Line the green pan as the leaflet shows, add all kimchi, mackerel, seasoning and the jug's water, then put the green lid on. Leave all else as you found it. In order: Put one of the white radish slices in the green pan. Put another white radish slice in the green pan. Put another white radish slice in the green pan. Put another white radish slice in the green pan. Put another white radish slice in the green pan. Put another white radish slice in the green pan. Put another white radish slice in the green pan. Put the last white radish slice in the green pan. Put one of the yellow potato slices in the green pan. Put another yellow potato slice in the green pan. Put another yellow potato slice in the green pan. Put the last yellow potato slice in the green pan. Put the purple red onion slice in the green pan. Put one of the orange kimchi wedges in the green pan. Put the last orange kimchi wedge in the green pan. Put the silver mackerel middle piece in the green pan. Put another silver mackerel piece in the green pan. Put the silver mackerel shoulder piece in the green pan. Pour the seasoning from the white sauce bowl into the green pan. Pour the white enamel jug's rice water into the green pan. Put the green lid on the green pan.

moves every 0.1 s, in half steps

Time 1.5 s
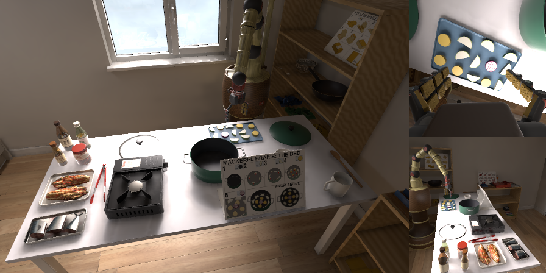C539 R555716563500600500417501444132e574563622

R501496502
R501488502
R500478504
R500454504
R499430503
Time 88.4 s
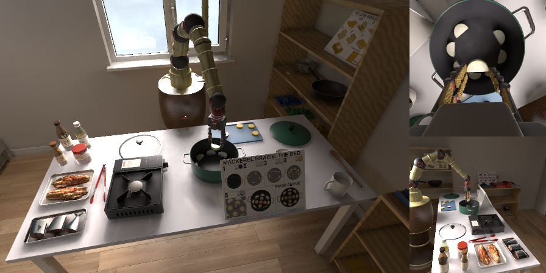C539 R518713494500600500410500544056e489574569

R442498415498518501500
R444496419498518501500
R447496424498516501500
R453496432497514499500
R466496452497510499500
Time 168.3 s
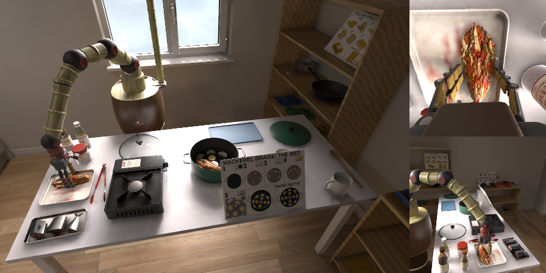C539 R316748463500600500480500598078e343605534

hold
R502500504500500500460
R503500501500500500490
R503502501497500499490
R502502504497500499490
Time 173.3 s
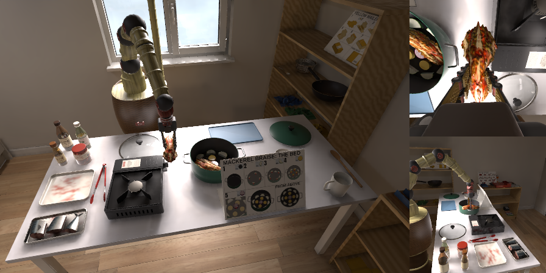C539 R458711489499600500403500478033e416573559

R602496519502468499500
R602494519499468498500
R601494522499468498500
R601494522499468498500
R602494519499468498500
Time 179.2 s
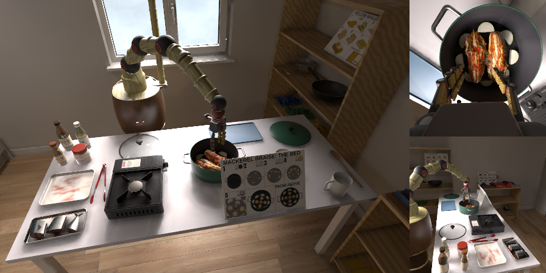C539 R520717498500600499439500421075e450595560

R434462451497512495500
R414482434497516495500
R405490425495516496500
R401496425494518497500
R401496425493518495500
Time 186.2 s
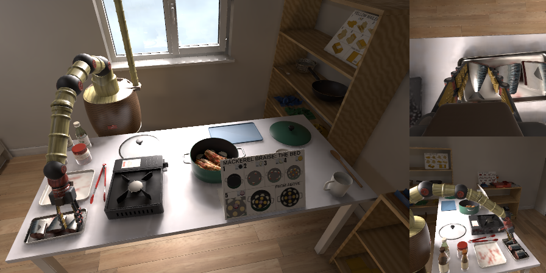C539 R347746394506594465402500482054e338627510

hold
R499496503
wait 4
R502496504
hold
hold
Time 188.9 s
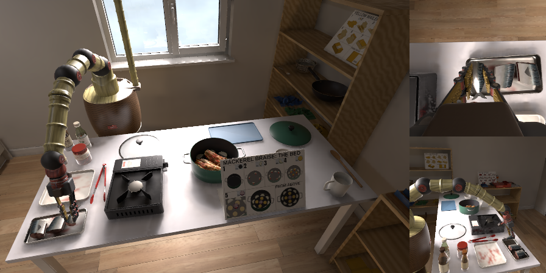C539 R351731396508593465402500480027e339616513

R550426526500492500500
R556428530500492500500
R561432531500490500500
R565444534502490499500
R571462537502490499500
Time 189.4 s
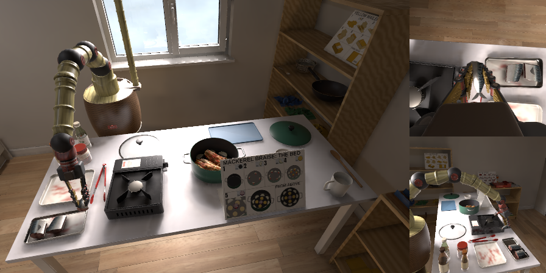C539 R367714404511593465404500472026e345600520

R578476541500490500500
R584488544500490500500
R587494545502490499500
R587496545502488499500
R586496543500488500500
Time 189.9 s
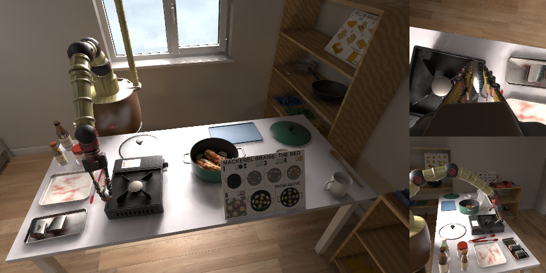C539 R388713415513593466407500463026e356594526

R584494544499490498500
R585496546499490498500
R584494544502490499500
R584494544502490499500
R586496543500490500500
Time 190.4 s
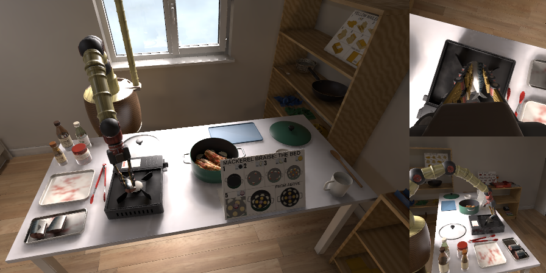C539 R412712426517593468411500455026e367591532

R585498546499490498500
R585494546499490498500
R585494546501490497500
R586492543502490499500
R586496543500490500500
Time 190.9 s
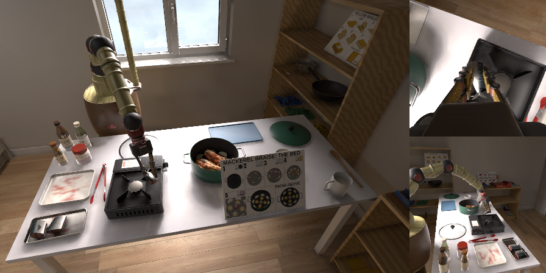C539 R439712439520593469416500446026e378591537

R586496543499490498500
R585496546499488498500
R584494544499488498500
R584494544502490499500
R585494546502490499500
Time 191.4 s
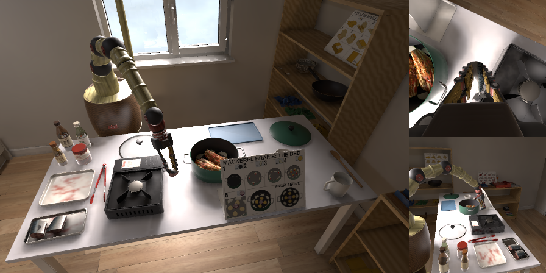C539 R460712450522593471421500439026e389593542

R587496545499490498500
R584496544499490498500
R584496544499490498500
R584494544499490498500
R584494544499490498500
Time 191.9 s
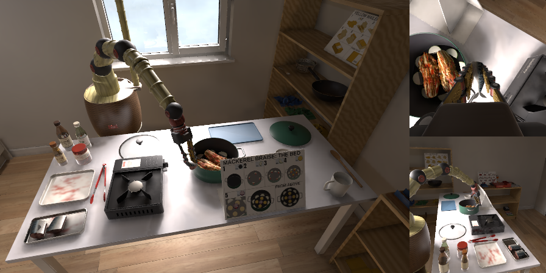C539 R486712462525593473428500431026e400598547

R584494544499490498500
R584496544501490497500
R584494544501490497500
R582496545500490500500
R583494543499490498500
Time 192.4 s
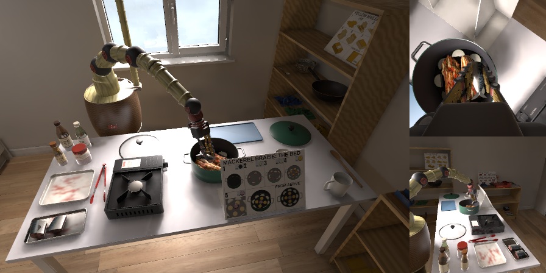C539 R508712473527593476434500425026e412607552

R581494544499490498500
R575494540499490498500
R560494534499492498500
R540496524
R518494513499498498500
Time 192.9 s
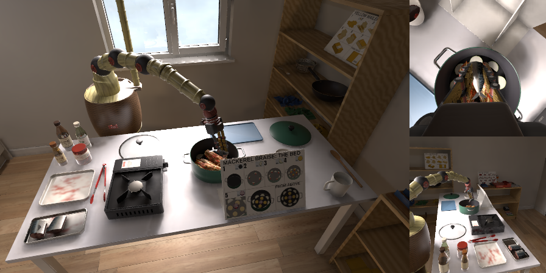C539 R527712482529593477439500421026e421619555

R504494507
R497494504501498497500
hold
hold
R496504502
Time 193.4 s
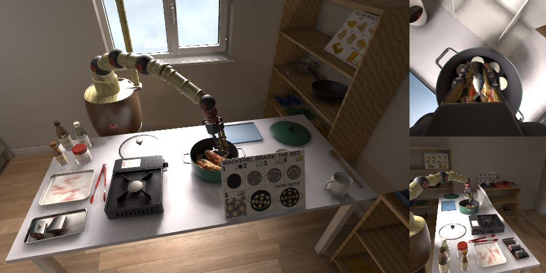C539 R528712482530593478440501420026e421620555

R496512502
R495528503
R496540502
R496550502
R497554504497500499500
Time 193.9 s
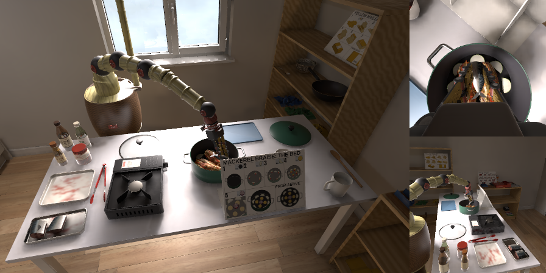C539 R528724482530593478440501420026e423626554

R496550505
R494544505
R495530503
R495524503
R496512502
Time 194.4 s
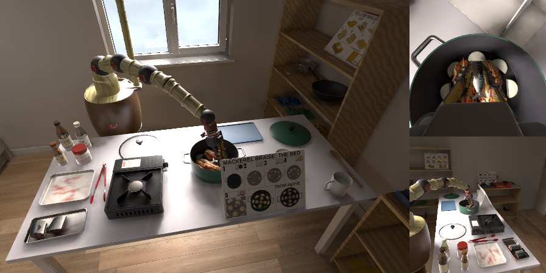C539 R528734482530593477440500420026e424634554

R496506502500502500522
hold
R496498505500500500500
hold
hold
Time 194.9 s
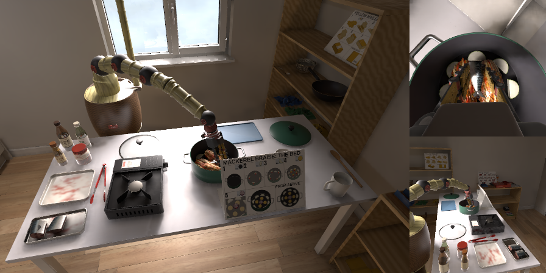C539 R528736482530593477440500420044e424635554

hold
hold
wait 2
R495488503
R495478503
R495462503
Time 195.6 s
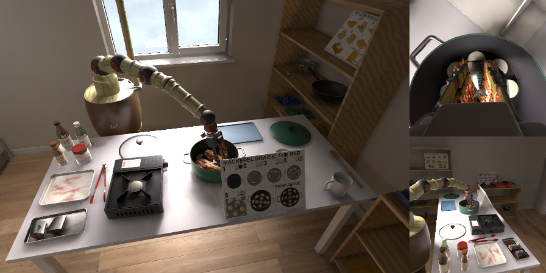C539 R528734482530593477440500420048e424634554

R493450504
R495432503
R490422503500500500519
R475422495500502500500
R454434485501504502500
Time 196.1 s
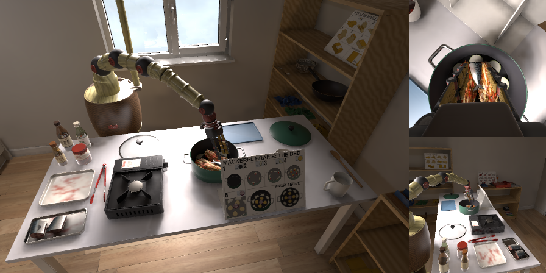C539 R527719482530592477440500420048e421620555

R428456470501508502500
R406478461501512502500
R391492455503512501500
R386494453503512501500
R383496452502514504500
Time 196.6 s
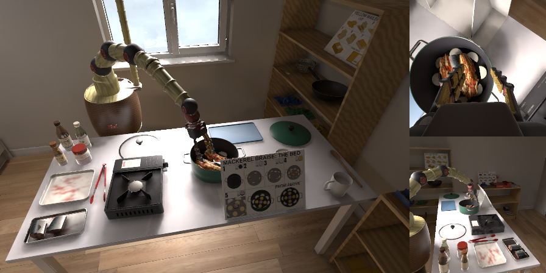C539 R501712471528593475432501427067e408603551

R384496454502514504500
R386496453502514504500
R386494453501512502500
R386496453501512502500
R385496452502514504500
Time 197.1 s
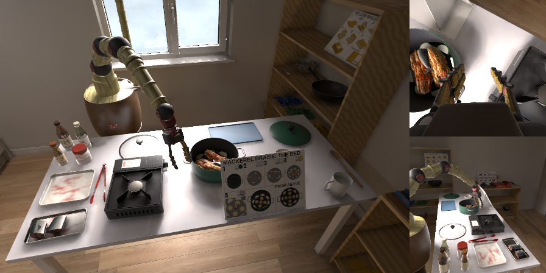C539 R470712458523593473423501436067e394593545

R386498453502514504500
R388496452501514502500
R386496453501514502500
R385496452501514502500
R385496452501512502500
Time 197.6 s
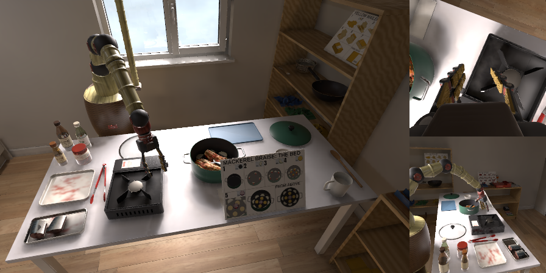C539 R439712444519594472416501446067e379589539

R386496453501512502500
R386498453502514504500
R388496452501514502500
R387496451501514502500
R385498452501514502500
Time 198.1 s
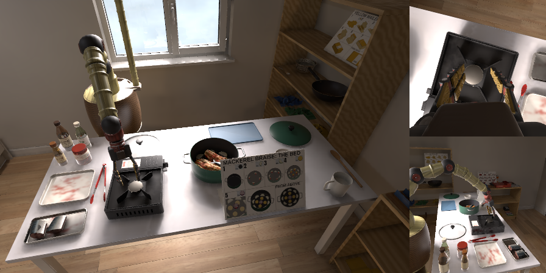C539 R409712431514595472410501457067e365589533

R386496453501514502500
R386496453501514502500
R386496453501514502500
R386498453501512502500
R386502453501512502500
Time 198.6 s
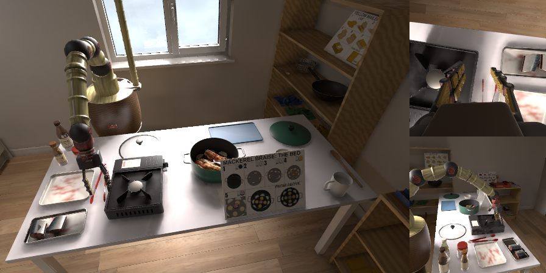C539 R378713417510595472405501468067e351592526

R388506452501514502500
R389520456501514502500
R392528457501514502500
R395536458499514503500
R397542459498512501500
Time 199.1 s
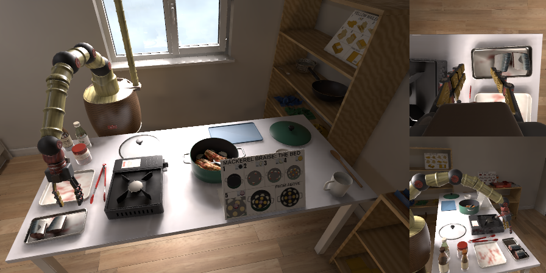C539 R348719404506596473402500480067e338603517

R405540459500512500500
R415536465501512502500
R438524476499508503500
R464514487498504501500
R484502495
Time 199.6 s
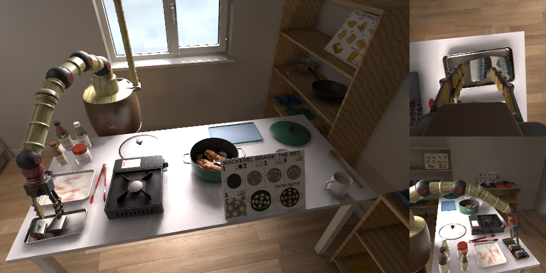C539 R328729396504596473401500488067e329618511

hold
hold
hold
R502496504
hold
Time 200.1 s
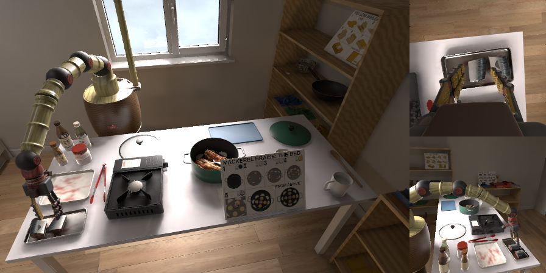C539 R328729395503596473401500489067e328618511

R502500504
R502508504
R504520503498502501500
R504532503
R505542504
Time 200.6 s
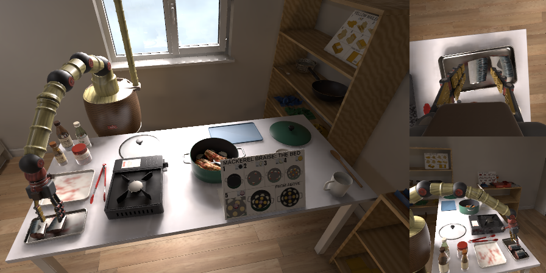C539 R329735395503596472401500489067e329621510

R503544505
R502540504
R500534504
R500526504
R500518504
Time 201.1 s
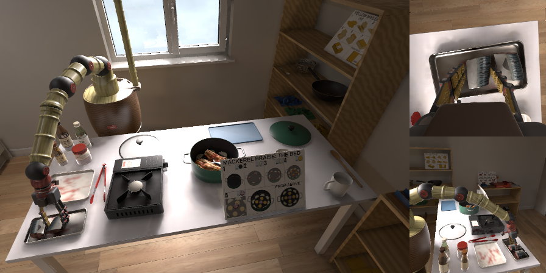C539 R329745396503596472401500489067e329628509

R501506502
hold
hold
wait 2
R500498504
hold
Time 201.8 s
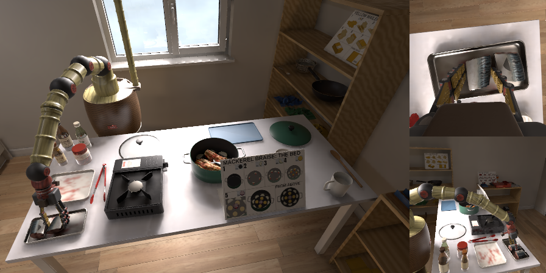C539 R329746396503596472401500489067e329630509

hold
R502496504
hold
hold
R502496504500500500470
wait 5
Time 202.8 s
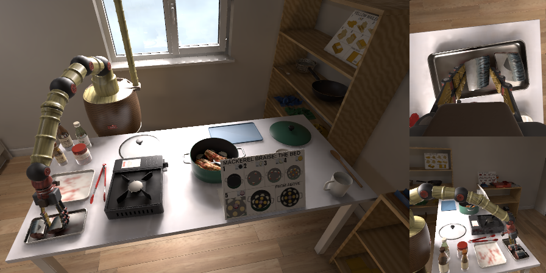C539 R329746396502596472401499489058e329629509

hold
hold
hold
hold
hold
hold
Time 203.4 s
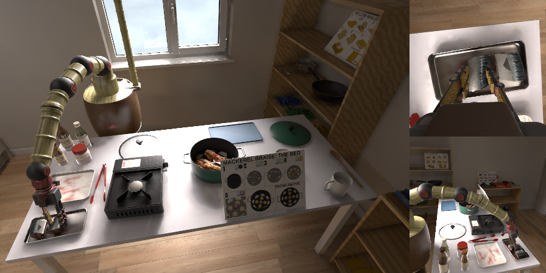C539 R329746396502596472401499489040e329629509

R499494503500500500495
R499488503
R502472504
R505452504
R517434511500498500500
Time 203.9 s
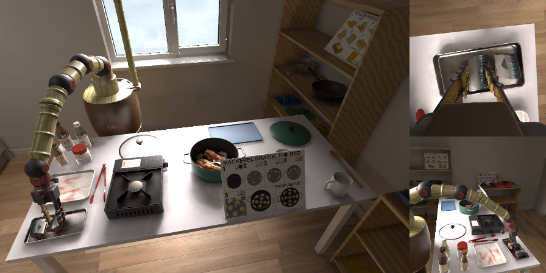C539 R330740396503596472401500489038e329625509

R535428520502494499500
R556434530502492499500
R570442536500490500496
R578450541500488500508
R580448542502488499490
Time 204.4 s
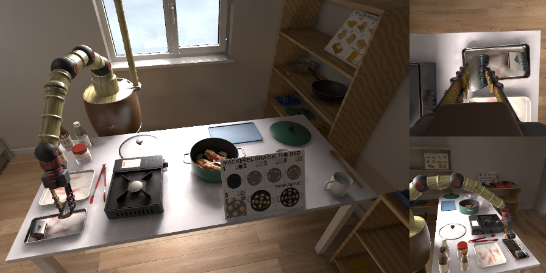C539 R346725405505596472402500481037e336607516

R578448543502490499500
R578448541502490499500
R578454543502488499500
R581462544502488499500
R584472544502490499504
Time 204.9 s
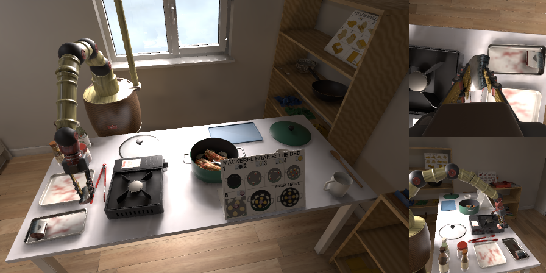C539 R368714416508596473404500471031e346594524

R587484545500490500500
R587492545500488500500
R587494545502488499500
R586494548502490499500
R586496548501490497500
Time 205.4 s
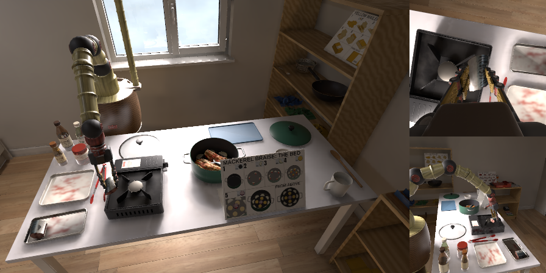C539 R393713428510596474408499462039e358589530

R587496547499488498500
R587494545500488500500
R587494545502490499500
R586494548501490497500
R586496548499488498500
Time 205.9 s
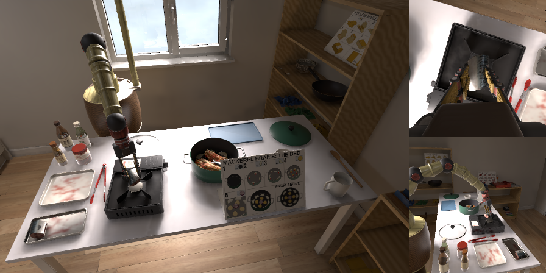C539 R417712440513596475412500452039e369587536

R586494548500488500500
R585496546502488499500
R587494545501490497500
R587494545499490498500
R587494547500488500500
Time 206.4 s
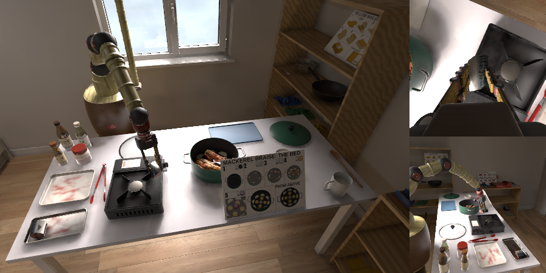C539 R441712452515596477418499443039e380587542

R586494548502488499497
R587494547501490497500
R587494547499490498500
R586496548500488500500
R585494546499488498500
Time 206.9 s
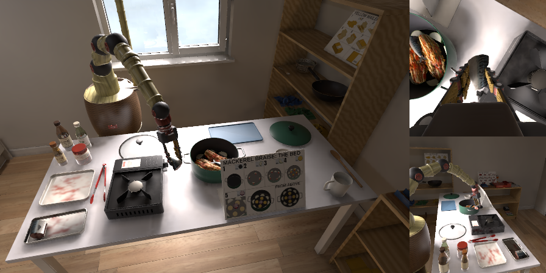C539 R463712464517596479423499436038e392590547

R585494546499490498500
R585494546501490497500
R585494546501488497500
R585496546500488500500
R585496546500488500500
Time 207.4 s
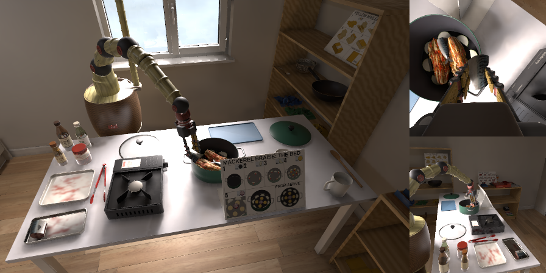C539 R487712476519596481430500428038e404596552

R585496546499490498500
R585494546501490497500
R583494547501490497500
R578494543499490498500
R563494535499492498500
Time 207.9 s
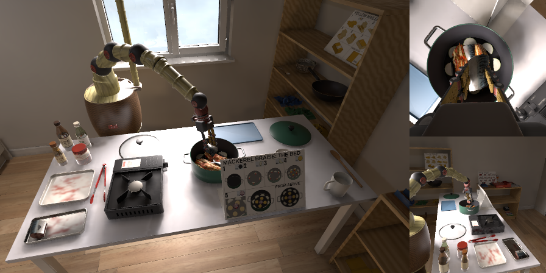C539 R513712488521596483438500422038e416606557

R542494525499494498500
R521494514499496498500
hold
hold
hold
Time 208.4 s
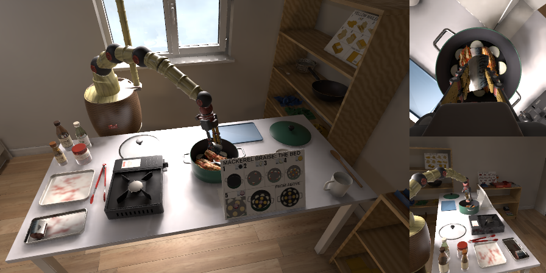C539 R517712491522596483440500420038e419610558

hold
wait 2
R494494501
hold
hold
R496494502
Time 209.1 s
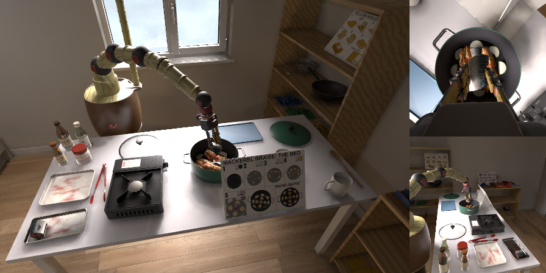C539 R517712491522596483440500420038e418609558

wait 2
R496502502
R496510502
R496526505
R496540505
R496552505
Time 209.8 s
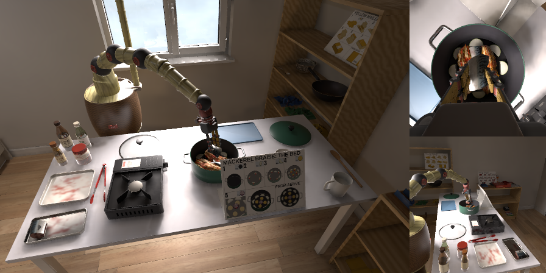C539 R517719491522596483440500420038e419613557

R496554502
R496550502
R496544505
R497532504
R496522502
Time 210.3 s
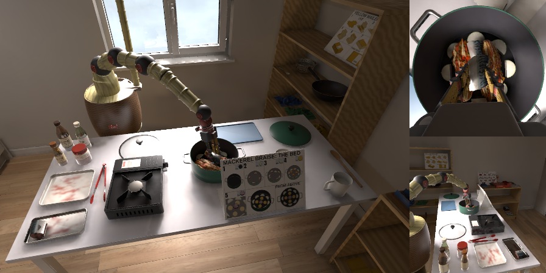C539 R517733491522596483440500420038e421621556

R496512502
R496510502500500500524
hold
hold
hold
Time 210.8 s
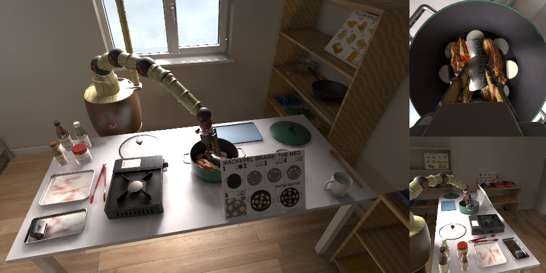C539 R517736491522596483440500420038e422624556

hold
hold
hold
hold
hold
